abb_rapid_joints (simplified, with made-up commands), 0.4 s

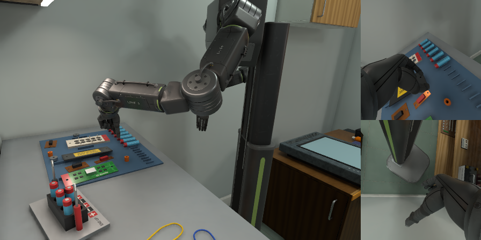R joints -58 10 -3 132 3 -72 -74, 87 -249 864, -5 -60 -80, 10 79 -60, 81, tips 13 -10 103, 18 89 104, 3 90 105, -11 90 102, -24 88 86. L joints 29 42 -41 88 81 -64 -38, 476 181 958, -18 -9 -98, -47 88 1, 13, tips 13 -21 105, 12 -58 105, 6 -37 62, -8 -34 55, -18 -33 50. Torso joints 901. Base. Camera 298 1018 1285, -6 -95 -31, -100 5 3
T_ROB_R: MoveAbsJ [-57.9,10.3,-2.7,131.6,3.0,-71.9,-74.4], v10, fine, tool0;
T_ROB_R: g_MoveTo 80.6;
T_ROB_R: Set_thumb [12.6,-10.4,103.3];
T_ROB_R: Set_index [17.7,89.0,104.3];
T_ROB_R: Set_middle [3.3,89.6,105.3];
T_ROB_R: Set_ring [-10.5,89.9,102.2];
T_ROB_R: Set_little [-23.7,87.9,85.8];
T_ROB_L: MoveAbsJ [28.8,42.3,-41.0,88.3,80.9,-64.0,-38.1], v10, fine, tool0;
T_ROB_L: g_MoveTo 13.4;
T_ROB_L: Set_thumb [12.5,-21.1,104.8];
T_ROB_L: Set_index [12.2,-57.7,105.1];
T_ROB_L: Set_middle [5.5,-36.5,62.1];
T_ROB_L: Set_ring [-8.2,-33.9,55.5];
T_ROB_L: Set_little [-17.7,-33.4,49.8];
Set_torso [900.9];
Set_base [0.0,0.0,0.0];

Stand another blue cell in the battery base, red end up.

T_ROB_R: Set_thumb [12.5,-10.3,103.3];
T_ROB_L: MoveAbsJ [31.0,29.3,-43.6,73.4,86.3,-67.9,-36.0], v200, fine, tool0;
T_ROB_L: g_MoveTo 13.8;
T_ROB_L: Set_thumb [12.6,-21.2,104.8];
T_ROB_L: Set_index [12.1,-57.4,105.0];
T_ROB_L: Set_middle [5.5,-36.6,62.4];
T_ROB_L: Set_ring [-8.2,-33.6,55.0];
T_ROB_L: Set_little [-18.4,-33.4,49.1];
Set_base [0.1,0.0,0.0];
